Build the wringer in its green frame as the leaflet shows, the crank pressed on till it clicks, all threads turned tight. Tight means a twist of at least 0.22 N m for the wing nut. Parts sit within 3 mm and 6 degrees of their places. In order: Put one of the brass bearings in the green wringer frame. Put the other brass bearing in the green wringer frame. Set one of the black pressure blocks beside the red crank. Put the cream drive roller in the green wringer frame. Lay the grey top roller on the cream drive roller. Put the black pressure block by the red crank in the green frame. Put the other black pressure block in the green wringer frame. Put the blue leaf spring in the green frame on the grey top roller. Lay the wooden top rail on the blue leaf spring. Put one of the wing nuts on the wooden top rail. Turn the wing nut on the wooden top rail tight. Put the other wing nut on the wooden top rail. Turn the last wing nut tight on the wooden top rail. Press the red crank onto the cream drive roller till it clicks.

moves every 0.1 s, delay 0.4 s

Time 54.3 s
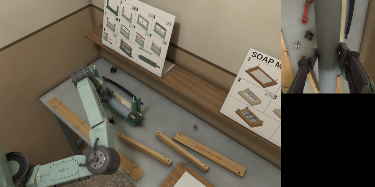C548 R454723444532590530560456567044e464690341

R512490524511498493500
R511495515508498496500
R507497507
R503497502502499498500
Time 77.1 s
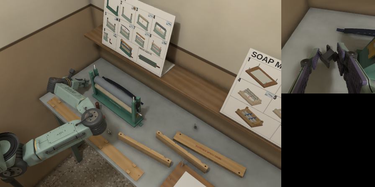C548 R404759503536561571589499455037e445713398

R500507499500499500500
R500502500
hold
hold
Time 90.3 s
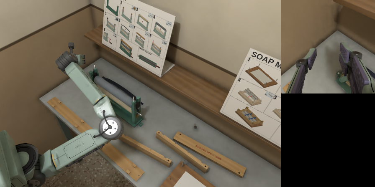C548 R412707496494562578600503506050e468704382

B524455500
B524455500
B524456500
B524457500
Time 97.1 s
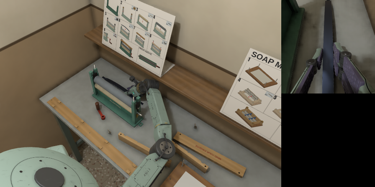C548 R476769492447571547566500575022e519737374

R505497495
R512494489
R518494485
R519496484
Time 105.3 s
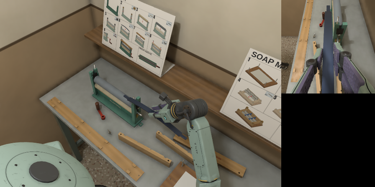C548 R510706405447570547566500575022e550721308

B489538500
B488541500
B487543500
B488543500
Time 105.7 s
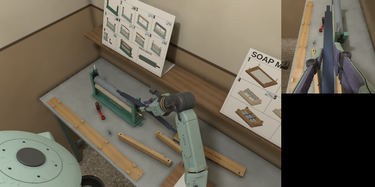C548 R500706414447571547566500575022e541721316

B487545500
B487545500
B487544500
B488545500
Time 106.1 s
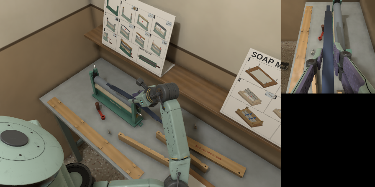C548 R487706426447571547566500575022e527721328

B488543500
B488541500
B489540499
B490538499
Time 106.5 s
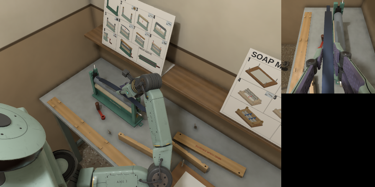C548 R472706439447571547566500575022e512721341

B490535500
B490532500
B492529500
B493525500
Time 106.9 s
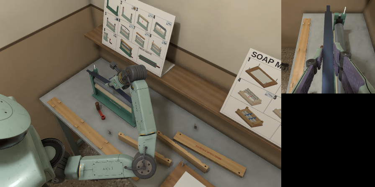C548 R458706451447571547566500575022e498721354

B494522500
B495517500
B496513500
B497509500
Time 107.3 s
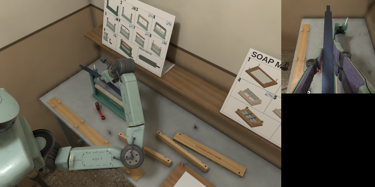C548 R447706461447571547567500575022e487721363

hold
hold
hold
hold
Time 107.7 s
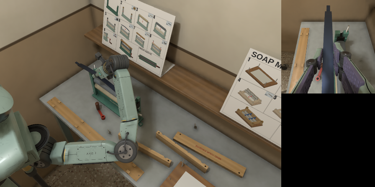C548 R441706466447571547567500575022e481721369

hold
R500499498
R500499496500499500500
hold
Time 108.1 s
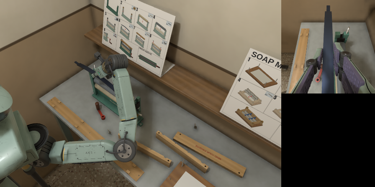C548 R440706467447571547567500575022e480721369

hold
hold
R510500500
R521501501
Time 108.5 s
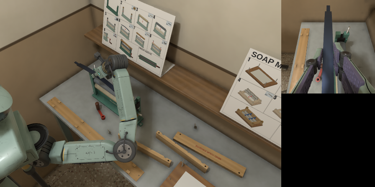C548 R440706466447571547566500575022e480721369

R533503502
R539504502
R536508502500501499500
R528514502
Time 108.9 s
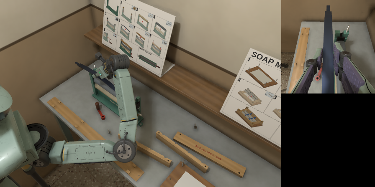C548 R443706466447571546566500575022e480721369

R515521501
R505524500
R500521500
R499514500
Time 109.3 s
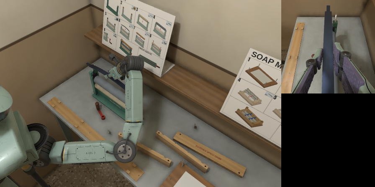C548 R458709467447571547566500575022e480722369

R500511500
R500511499
R500511499
R500508500
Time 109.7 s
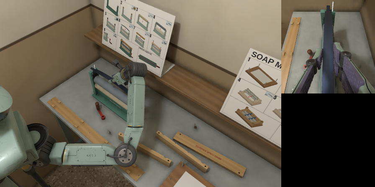C548 R460718467447571547566500575022e480728367

R500504500
hold
hold
hold
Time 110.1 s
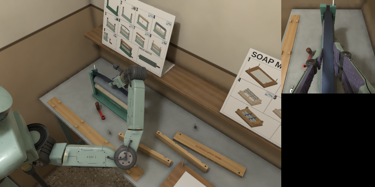C548 R460723467447571547566500575022e480732366

R500501500
R500503499500499501500
hold
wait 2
R500500500500500500516
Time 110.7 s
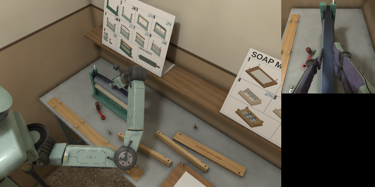C548 R460724467448571547566500575022e480733366

hold
hold
hold
hold
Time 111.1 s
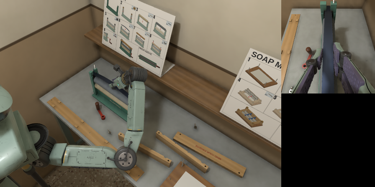C548 R460725467447571547566500575022e480733365

hold
hold
hold
R504495497500500500528
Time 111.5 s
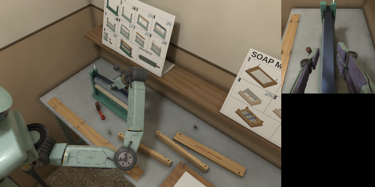C548 R460725467447571547566500575038e480733365

R509489492
R518484487500504500500
R525483485500510500500
R533489485500521500500
R539497486500530500500
R542501486501534500500
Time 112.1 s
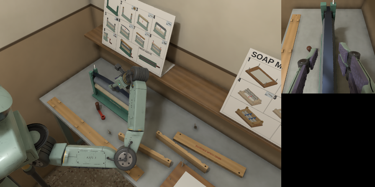C548 R463722465447571547566500575049e480732365

R543502487501535500500
R542503486501535501500
R541505485501534500500
R541508483501534500500
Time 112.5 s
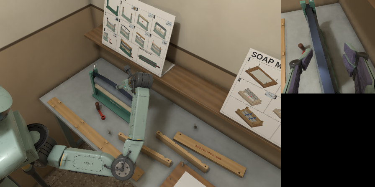C548 R477718458465571562588500548066e479730354

R540511481500534500500e490497475
R538513479500534499500e490496477
R538515477500535499500e491496480
R538517475500536499500
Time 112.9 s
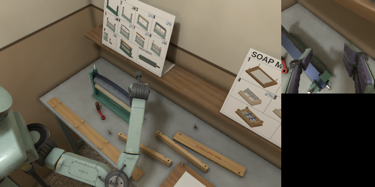C548 R496720452500570572600501499066e475729338

R536519475500535499500
R535519474500535499500
R534520473500534499500
R535521472500535499500
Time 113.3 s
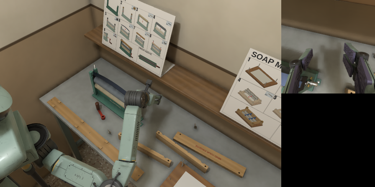C548 R512726443535569563587501450066e471727329

R534521472499536499500
R534521471499536499500
R533521472499535500500
R533521472500535500500
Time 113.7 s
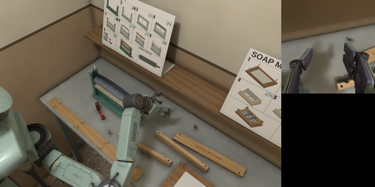C548 R527734431562568538552500414066e469725326

R533521472500535499500
R532521473499535499500e511489532
R530519474499534500500e510475535
R524514479499527500500e507481529
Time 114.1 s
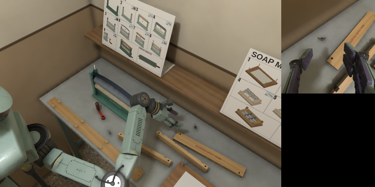C548 R542743419573568502502500400066e472723332

R516510486500518500500e505491522
R508506493500510500500e503495514
hold
hold
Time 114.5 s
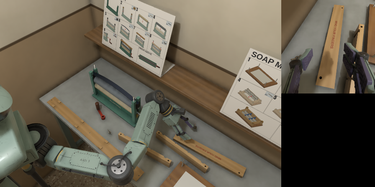C548 R555751408566567467455500411066e477719345

hold
R506504496501500501500
R514509491501500502500
R521513485502500503500
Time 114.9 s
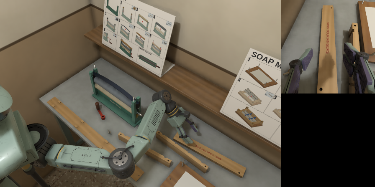C548 R558753405561567458444500417066e478716351

R525515482503499504500
R528517481503499505500
R528517482503500505500
R526517484503500504500
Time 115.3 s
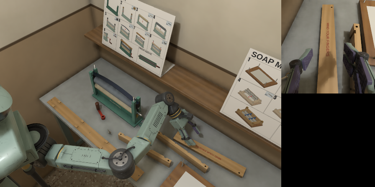C548 R562755402560569459444500417066e478717351

R523517485503500503500
R514516491
R505513498
R500507501
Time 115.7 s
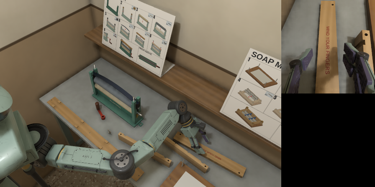C548 R574762395555575462444499417066e478720351

hold
hold
hold
R500501501500500501460
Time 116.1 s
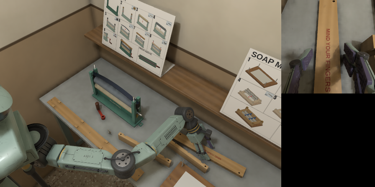C548 R579769392553577464444500417066e479723353

R500500501500500501460
R500500500500500500460
R500500499500500500460
R500500500500500500460
R500500500500500500490
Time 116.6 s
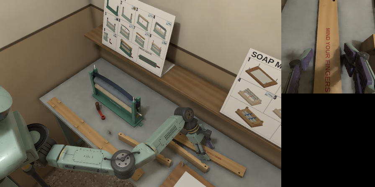C548 R579769391553577464444500417066e479724353

R500500500500500500490
R500500500500500500490
hold
hold
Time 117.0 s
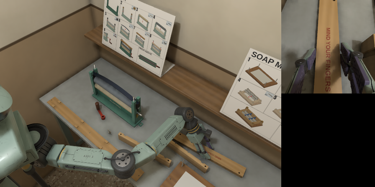C548 R579769392553577464444500417052e479724353

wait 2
R496487501500498500500
R490474503501495501500
R483464505501491502500
R476464506501488502500
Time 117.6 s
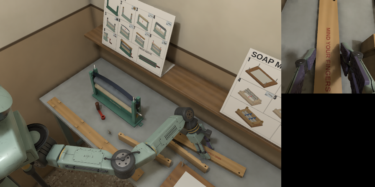C548 R579769392553577464444500417051e479724353

R468464508502485502500
R462462509502482501500
R458464509501479500500
R454466509501477500500
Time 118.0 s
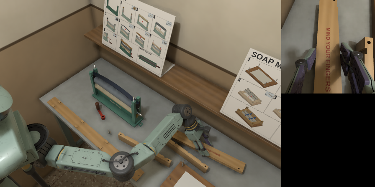C548 R575760393554578469450500413051e478719348

R452470510501476499500
R451473510500475498500
R450474511500473498500
R450474511501473498500
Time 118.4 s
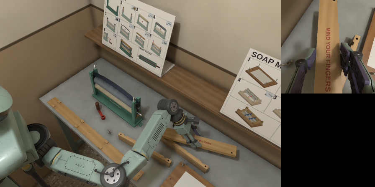C548 R559745396560579485474501403051e472713332

R449473513501473498500
R450473514501473498500
R450473516501473499500
R451474516501473499500
